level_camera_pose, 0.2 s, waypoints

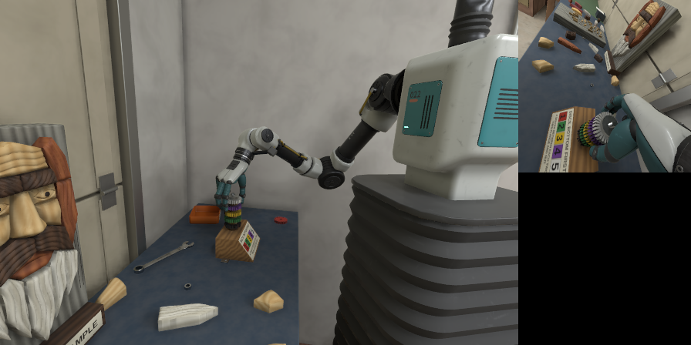R -74 280 762, 0 100 0, -61 0 -80, 65, tips 15 7 125, 24 87 126, 6 87 125, -10 40 66, -21 39 60. Base. Camera 1275, 1 23 97, 100 -4 0
R482570441500600500439500420065t500500500i500500500m500500500r500500500l500500500 B500500500

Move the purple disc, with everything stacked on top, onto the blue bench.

R482570441500600500439500420055t500507500i500493500m500492500r500500499
